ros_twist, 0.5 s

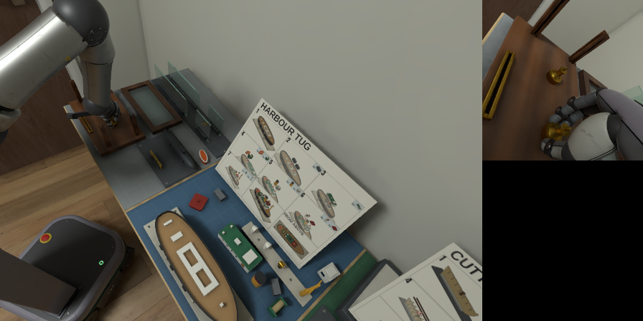R 416 -123 839, 0 0 -100, 88 47 0, 18, tips 13 22 104, 21 52 106, 5 53 105, -9 36 47. Base. Camera -81 -680 1565, 60 9 -80, 34 -93 15

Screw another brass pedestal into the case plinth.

twist: {linear: {x: 0.000, y: 0.001, z: -0.001}, angular: {x: 0.01, y: 0.00, z: 0.40}}
gripper: {position: 0.022}
thumb: {thumb_x: -0.005, thumb_y: -0.041, thumb_z: 0.012}
index: {index_x: 0.004, index_y: 0.025, index_z: 0.006}
middle: {middle_x: 0.000, middle_y: 0.020, middle_z: 0.005}
ring: {ring_x: 0.000, ring_y: 0.000, ring_z: 0.000}
cmd_vel: {linear: {x: 0.000, y: 0.000}, angular: {z: 0.000}}
